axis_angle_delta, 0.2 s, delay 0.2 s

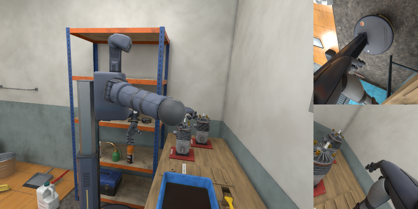R 496 -117 333, 40 11 -91, 86 30 41, 96, tips 15 -12 123, 24 106 124, 6 106 125, -10 40 66, -21 39 60. L 199 149 119, 26 -88 -40, 57 -20 80, 96, tips 15 12 123, 21 -106 124, 4 -106 125, -13 -107 122, -28 -104 102. Base. Camera 116 -969 602, 20 96 -18, 98 -19 5

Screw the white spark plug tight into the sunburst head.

done
